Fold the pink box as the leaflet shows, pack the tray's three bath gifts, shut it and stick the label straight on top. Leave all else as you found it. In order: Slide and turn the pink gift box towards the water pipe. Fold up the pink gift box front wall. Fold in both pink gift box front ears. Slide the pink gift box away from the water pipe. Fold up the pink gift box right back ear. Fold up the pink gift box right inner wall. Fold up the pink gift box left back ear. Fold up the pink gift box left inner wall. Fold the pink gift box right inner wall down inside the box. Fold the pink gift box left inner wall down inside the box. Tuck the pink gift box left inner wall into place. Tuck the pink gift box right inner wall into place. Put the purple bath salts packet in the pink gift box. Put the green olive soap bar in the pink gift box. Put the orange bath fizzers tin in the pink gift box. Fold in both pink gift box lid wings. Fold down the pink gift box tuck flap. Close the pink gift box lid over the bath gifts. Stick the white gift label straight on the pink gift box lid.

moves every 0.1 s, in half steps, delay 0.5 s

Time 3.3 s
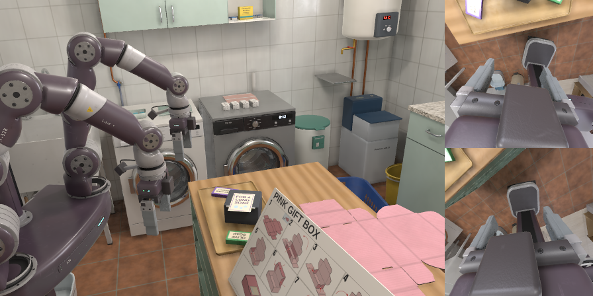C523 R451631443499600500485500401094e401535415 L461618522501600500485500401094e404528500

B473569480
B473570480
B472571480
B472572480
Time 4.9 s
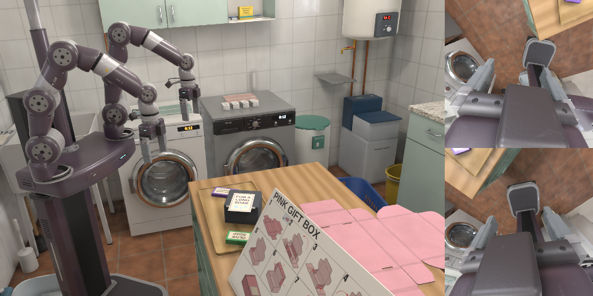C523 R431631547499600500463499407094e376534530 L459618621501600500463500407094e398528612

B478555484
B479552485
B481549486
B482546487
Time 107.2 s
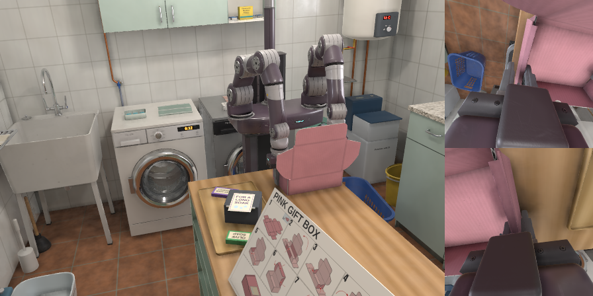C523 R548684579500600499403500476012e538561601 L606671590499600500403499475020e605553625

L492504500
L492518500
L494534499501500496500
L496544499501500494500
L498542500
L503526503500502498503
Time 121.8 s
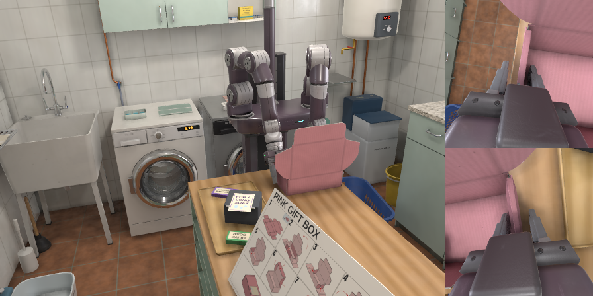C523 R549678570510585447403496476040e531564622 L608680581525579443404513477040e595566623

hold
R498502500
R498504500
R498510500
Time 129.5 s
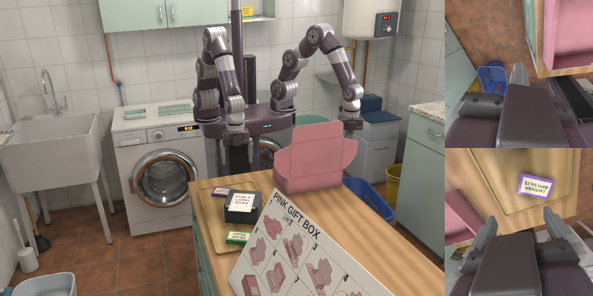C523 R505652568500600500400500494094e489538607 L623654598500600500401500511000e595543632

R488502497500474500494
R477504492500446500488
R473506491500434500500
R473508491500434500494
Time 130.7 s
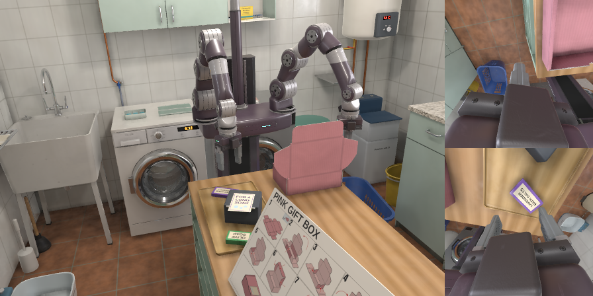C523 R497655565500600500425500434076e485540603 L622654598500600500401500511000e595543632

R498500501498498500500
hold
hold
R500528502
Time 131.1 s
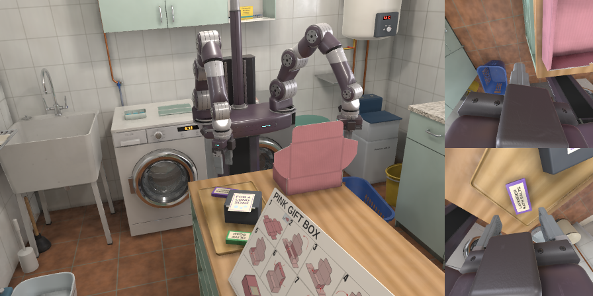C523 R492656563500600501459500409076e483541601 L622654598500600500401500511000e595543632

R500558502
R500574502
R500574502500502500500
R500572502
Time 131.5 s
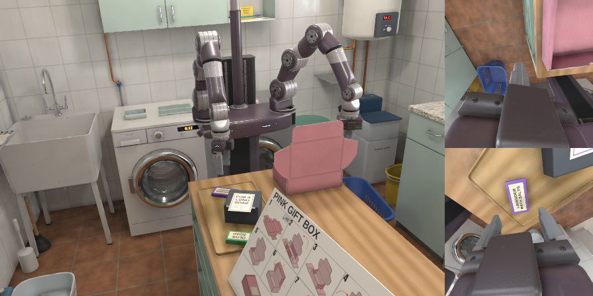C523 R491656562500600500469500405076e482541601 L622654598500600500401500511000e595543632

R500568502
R500556502
R500540502
R498520501
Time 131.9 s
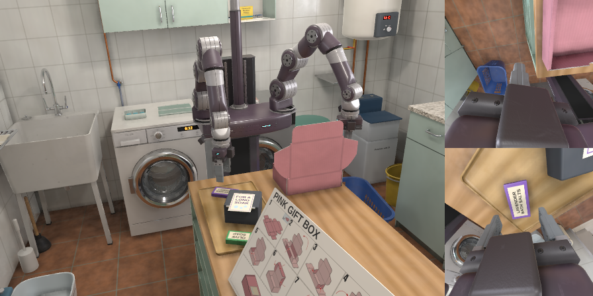C523 R491666562500600500469500405076e484547594 L622654598500600500401500511000e594543632

hold
hold
R500498502500500500497
hold
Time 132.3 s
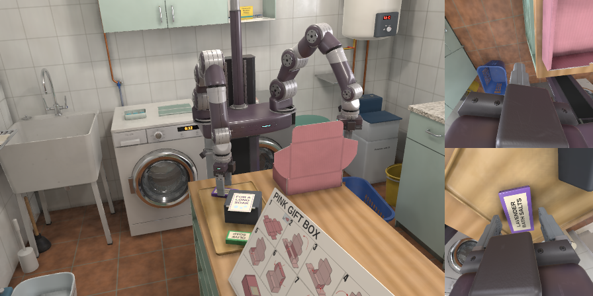C523 R491681563500600501468501405076e486557586 L622654598500600500401500511000e594543632

R500500502500500500497
hold
R500498502500500500497
hold
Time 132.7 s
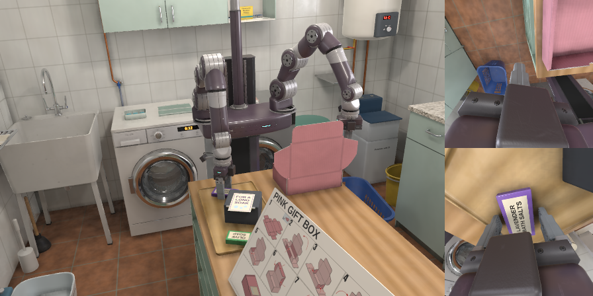C523 R491683563500600500468500405076e486559584 L622654598500600500401500511000e594543632

R498498501498500500497
hold
R500498502500500500497
R500498502
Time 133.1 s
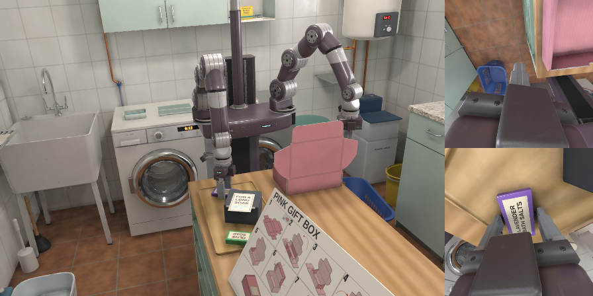C523 R491684563500600501468501405070e486560584 L622654598500600500401500511000e594543632

R500498500500500500497
hold
R498500501500500500497
hold
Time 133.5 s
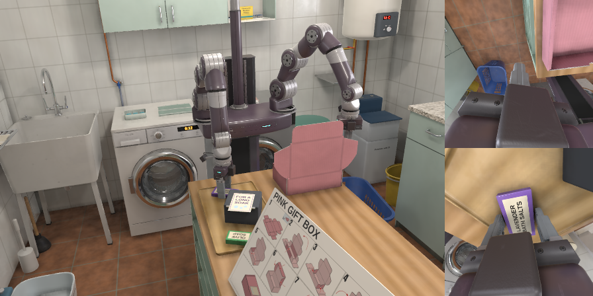C523 R491684563500600500468500405064e486559584 L622654598500600500401500511000e594543632

R498500501500500500497
hold
hold
hold
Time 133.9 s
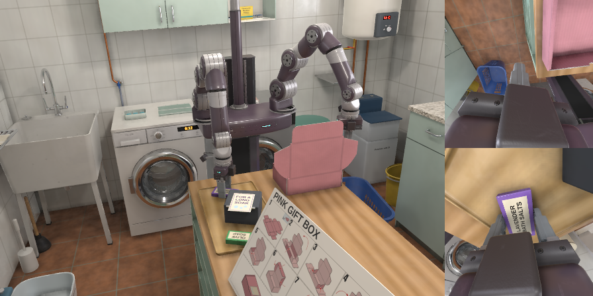C523 R491683562500600500468500405058e486559584 L622654598500600500401500511000e594543632

R500470502
R500434502
R499398504
R506382508500504500500
R541398525500524500500
R579430540500544500500
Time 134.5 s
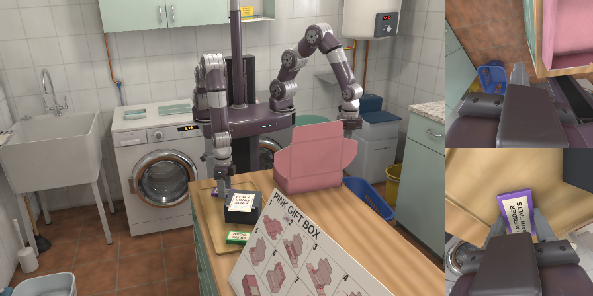C523 R491683563500600500468500405056e486560584 L622654598500600500401500511000e595543632

R605464550502556499500
R617486551502562499500
R627498545500560498500
R631500538500556498500
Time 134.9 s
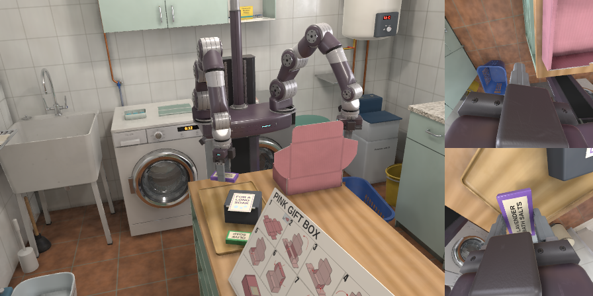C523 R493662563500600500466500406056e484546595 L622654598500600500401500511000e594543632

R633500528501552496500
R633500520501548496500
R629500513501544496500
R617500510501538496500
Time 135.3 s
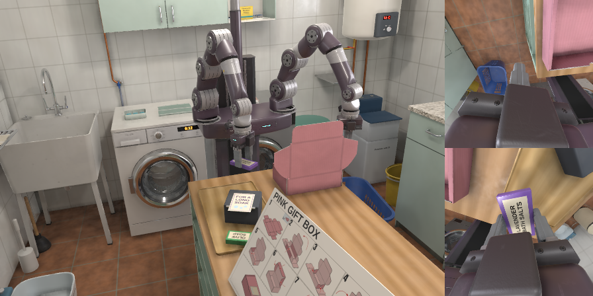C523 R515656573499600500431499427056e494540606 L622654598500600500401500511000e594543632

R597500509501532496500
R575500506500524498500
R542500504500514498500
hold
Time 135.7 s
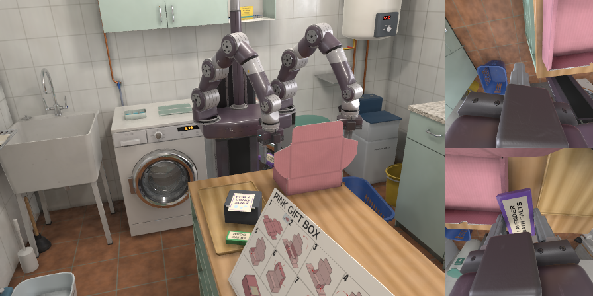C523 R542657578499600500410499457056e508545609 L622654598500600500401500511000e594543632

hold
hold
hold
hold
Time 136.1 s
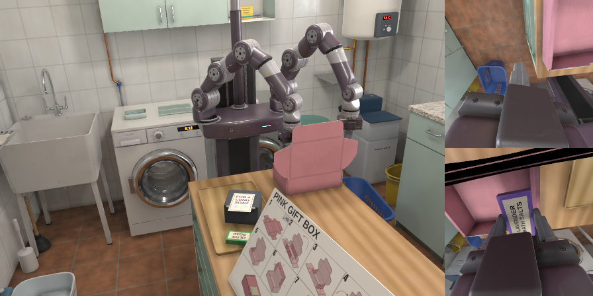C523 R561657579499600500403499476056e519552610 L623654598500600500401500511000e594542632

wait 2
R496526501
R496558501
R498576500
R500576500
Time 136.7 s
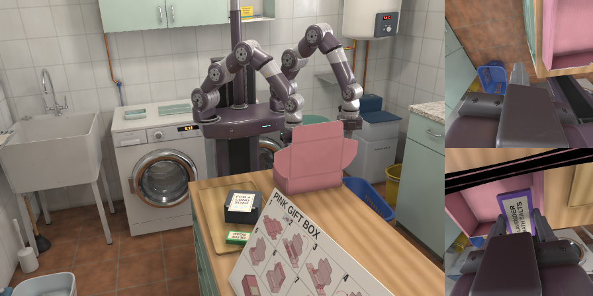C523 R562657579500600500403500477056e520553610 L623654598500600500401500511000e594543632

R500572502
R498568501
R498554501
R498538501499500498510
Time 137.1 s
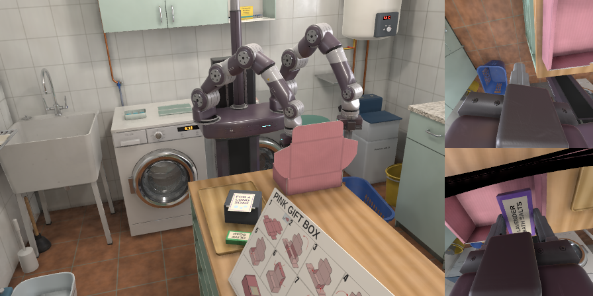C523 R561665579500600500403500477056e522556608 L622654598500600500401500511000e594543632

R498520501
hold
hold
R498498500500500500500
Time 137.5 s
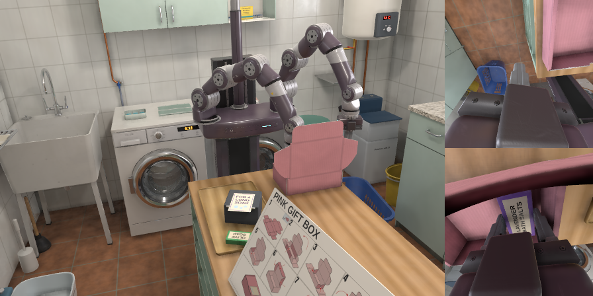C523 R561679579500600501403500477056e527566605 L623654598500600500401500511000e594542632

hold
hold
hold
R497454503
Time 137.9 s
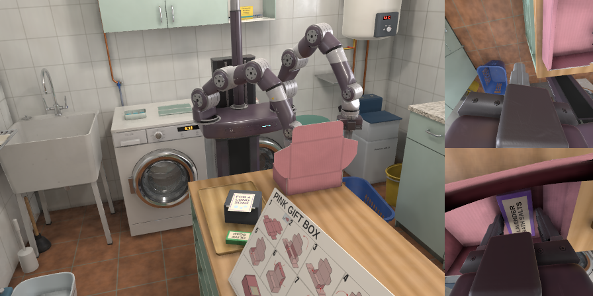C523 R561685579500600500403500477065e529570603 L622654598500600500401500511000e594542632

R495406503500500500503
R487370501498502500500
R470366497498504501518
R422406489494508501500
R376458478491514502505
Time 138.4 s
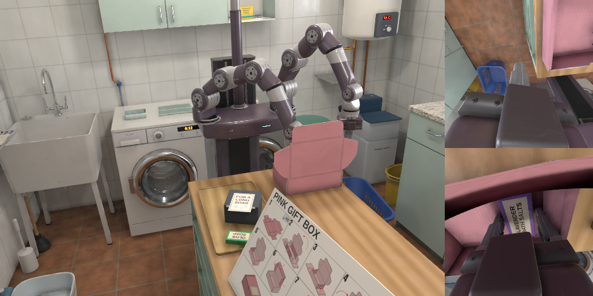C523 R561685579500600500403500477066e529570603 L622654598500600500401500511000e594543632

R352488464487516501500
R353496445485518501500
R372498417485518501500e441484465 Le500500502
R395498390485520503500
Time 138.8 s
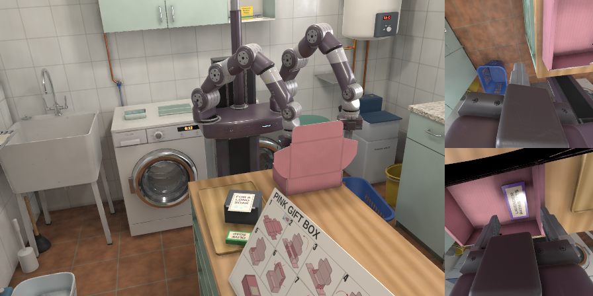C523 R559662579501600499402500478086e520554609 L622654598500600500401500511000e594542632

R422498366485518503500
R442498352483516502500
R455498347483516502500
R459498348484516500500
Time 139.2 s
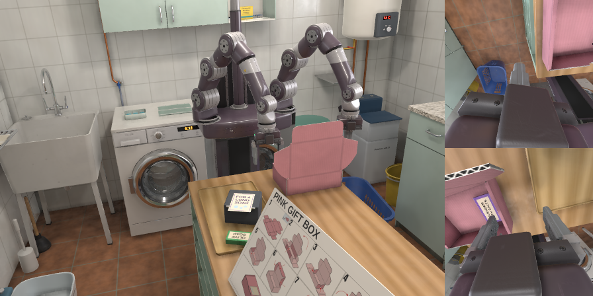C523 R532656571501600491401500489091e504543609 L622654598500600500401500511000e594543632

R459496346484516500500
R461496346484516500500
R463496355484514500500
R466496368484514500500
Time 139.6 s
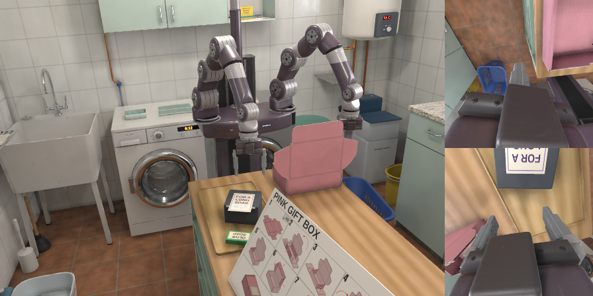C523 R515656545499598481400500502091e496547597 L622654598500600500401500511000e594543632

R471496390485512501500
R478498414488508499500
R485498451
hold
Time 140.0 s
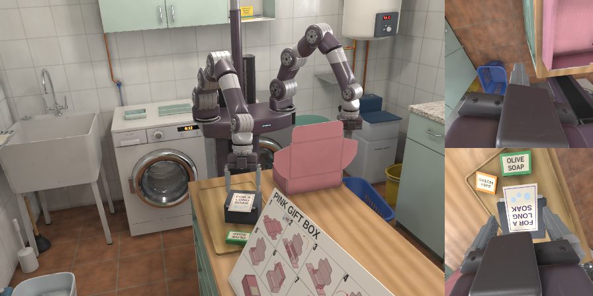C523 R508656513497596472401500513091e493560583 L622654598500600500401500511000e594543632

hold
hold
hold
R500526500504500501500
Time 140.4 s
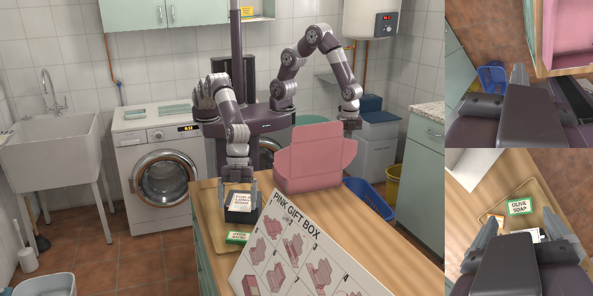C523 R502656489494594465402502521091e490577573 L622654598500600500401500511000e594543632

R502556500506500501500
R503574503508500500500
R501574502508500500500
R501570502
